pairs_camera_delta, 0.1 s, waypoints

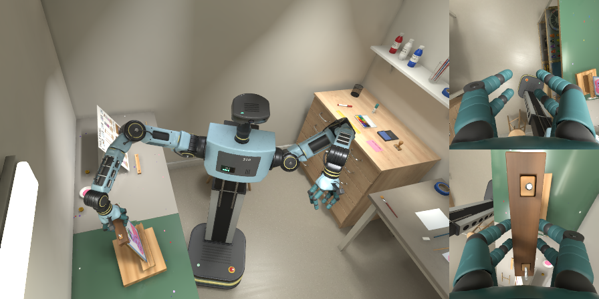R -469 326 1318, 11 61 78, -89 41 -21, 33, tips 19 -23 130, 19 26 131, -19 25 131, -19 -24 130. L 383 215 1193, -14 88 45, -97 -2 -26, 36, tips 19 26 131, 19 -26 131, -19 -26 131, -19 26 131. Base. Camera 1589, 12 -70 -70

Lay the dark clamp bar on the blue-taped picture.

R: position x=+1 y=+7 z=+10 rotation rx=-0.2 ry=+0.7 rz=+0.3 grip=-14 thumb thumb_x=+0 thumb_y=+26 thumb_z=-11 index index_x=+0 index_y=-43 index_z=-24 middle middle_x=+0 middle_y=-41 middle_z=-23 ring ring_x=+0 ring_y=+40 ring_z=-22 | L: position x=+0 y=+0 z=+0 rotation rx=-0.3 ry=-0.2 rz=+0.4 grip=+1 thumb thumb_x=+0 thumb_y=+0 thumb_z=+0 index index_x=+0 index_y=-1 index_z=+0 middle middle_x=+0 middle_y=+0 middle_z=+0 ring ring_x=+0 ring_y=+1 ring_z=-1 | base forward=+0 left=+0 turn_left=+0.0
